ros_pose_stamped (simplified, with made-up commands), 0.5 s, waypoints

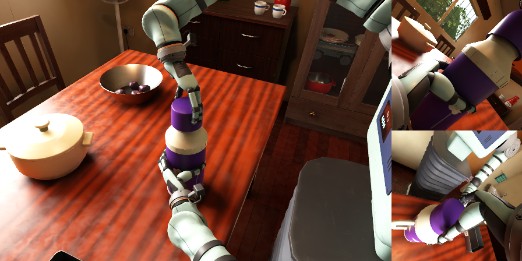R 450 -116 285, 1 0 -100, -80 60 -1, 81, tips 13 -11 103, 18 88 105, 3 89 105. L 446 -106 128, -5 -100 3, -100 5 0, 81, tips 13 11 102, 18 -98 99, 3 -99 101. Base. Camera 227 407 674, 28 -73 -63, -92 -38 4
right_pose: {position: {x: 0.4504, y: -0.1164, z: 0.2852}, orientation: {x: -0.447, y: 0.895, z: -0.001, w: 0.004}}
right_gripper: {position: 0.0806}
right_thumb: {thumb_x: 0.0130, thumb_y: -0.0110, thumb_z: 0.1031}
right_index: {index_x: 0.0177, index_y: 0.0882, index_z: 0.1045}
right_middle: {middle_x: 0.0033, middle_y: 0.0891, middle_z: 0.1052}
left_pose: {position: {x: 0.4460, y: -0.1056, z: 0.1284}, orientation: {x: 0.478, y: -0.506, z: 0.495, w: 0.520}}
left_gripper: {position: 0.0806}
left_thumb: {thumb_x: 0.0131, thumb_y: 0.0109, thumb_z: 0.1025}
left_index: {index_x: 0.0181, index_y: -0.0983, index_z: 0.0985}
left_middle: {middle_x: 0.0033, middle_y: -0.0987, middle_z: 0.1008}
base: {forward: 0.0000, left: 0.0000, turn_left: 0.000}

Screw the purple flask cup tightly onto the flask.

right_pose: {position: {x: 0.4494, y: -0.1166, z: 0.2851}, orientation: {x: -0.491, y: 0.871, z: -0.001, w: 0.000}}
right_gripper: {position: 0.0717}
right_thumb: {thumb_x: 0.0132, thumb_y: -0.0030, thumb_z: 0.1045}
right_index: {index_x: 0.0176, index_y: 0.0793, index_z: 0.1055}
right_middle: {middle_x: 0.0034, middle_y: 0.0792, middle_z: 0.1051}
left_pose: {position: {x: 0.4459, y: -0.1058, z: 0.1281}, orientation: {x: 0.478, y: -0.506, z: 0.494, w: 0.520}}
left_thumb: {thumb_x: 0.0138, thumb_y: -0.0339, thumb_z: 0.1014}
left_index: {index_x: 0.0171, index_y: -0.0749, index_z: 0.1048}
left_middle: {middle_x: 0.0027, middle_y: -0.0787, middle_z: 0.1038}
base: {forward: -0.0001, left: 0.0000, turn_left: 0.000}
